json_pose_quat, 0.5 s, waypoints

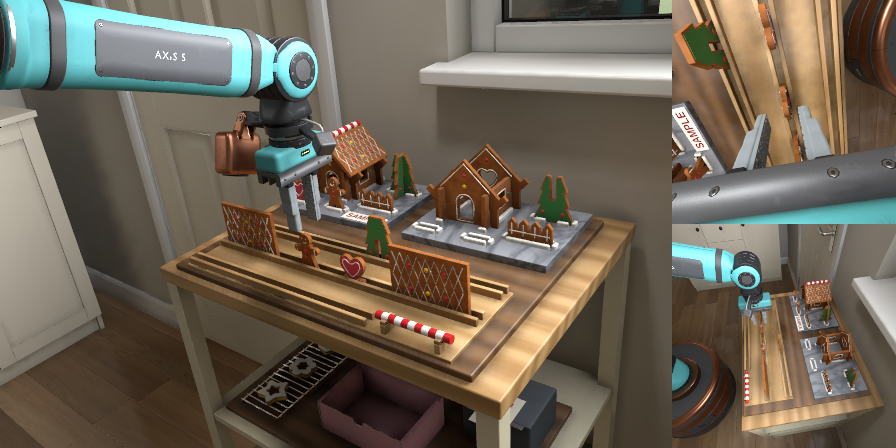R 618 158 109, 0 0 -100, -96 -29 0, 32. Camera 238 -586 482, 46 78 -42, 83 -55 -13
{"arm": {"position": [0.618, 0.158, 0.109], "rotation": [0.000, 0.802, -0.598, 0.000], "gripper": 0.032}}

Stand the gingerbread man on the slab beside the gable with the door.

{"arm": {"position": [0.615, 0.159, 0.068], "rotation": [0.000, 0.802, -0.598, -0.001]}}
